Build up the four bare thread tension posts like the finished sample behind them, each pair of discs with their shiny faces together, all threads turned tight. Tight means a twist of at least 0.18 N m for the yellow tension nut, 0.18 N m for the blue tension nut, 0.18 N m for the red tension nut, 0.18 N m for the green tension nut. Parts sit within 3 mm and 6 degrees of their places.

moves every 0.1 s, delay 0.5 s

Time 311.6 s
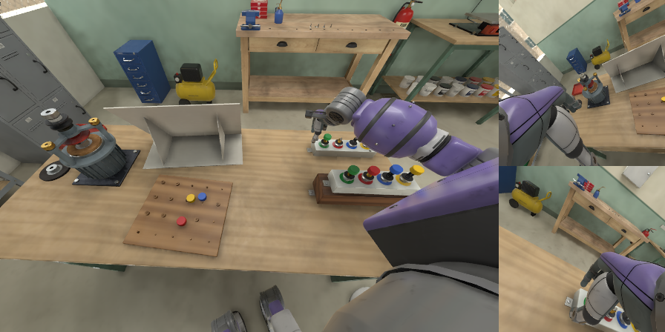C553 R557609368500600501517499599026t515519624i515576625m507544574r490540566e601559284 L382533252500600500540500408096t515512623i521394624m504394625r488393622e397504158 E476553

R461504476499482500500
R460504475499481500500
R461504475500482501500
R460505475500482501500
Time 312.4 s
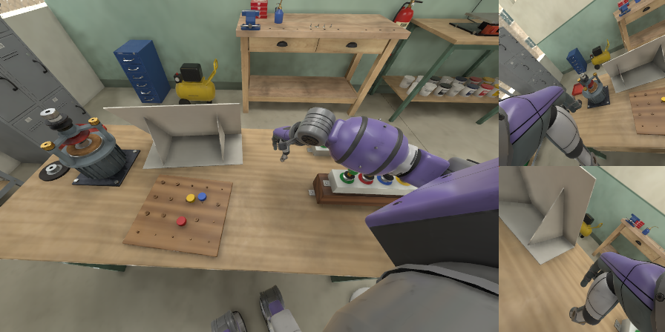C553 R522611347500600500464500593026t515519624i515576625m507544574r490540566e596566286 L382533252500600500540500408096t515512623i521394624m504394625r488393622e397504158 E476553

R460504474500481501500
R462504475500482501500
R461504475500482500500
R460504475500482500500e471508509
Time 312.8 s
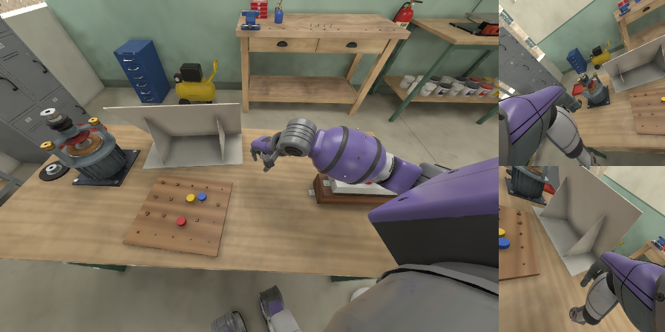C553 R504613336500600500440500580026t515519624i515576625m507544574r490540566e588573288 L382533252500600500540500408096t515512623i521394624m504394625r488393622e397504158 E476553

R461504475499482500500
R462504475499482500500
R461504474500483500500
R458504473500484501500
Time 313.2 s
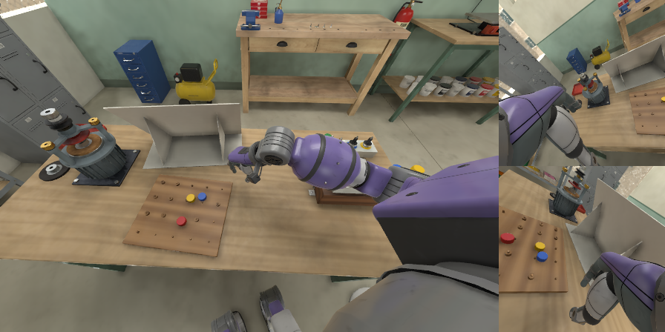C553 R488615326500600500421500561026t515519624i515576625m507544574r490540566e579578291 L382533252500600500540500408096t515512623i521394624m504394625r488393622e397504158 E476553

R457505473500486501500
R456505472500489500500
R459507474500494500500
R464511477
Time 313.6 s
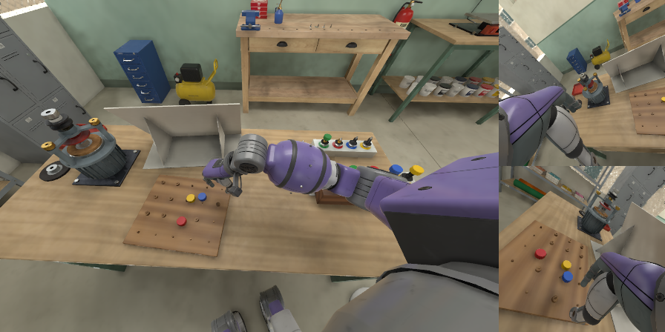C553 R471617315501600500407501537026t515519624i515576625m507544574r490540566e565582295 L382533252500600500540500408096t515512623i521394624m504394625r488393622e397504158 E476553

R473514482
R485514490
R495510496
hold
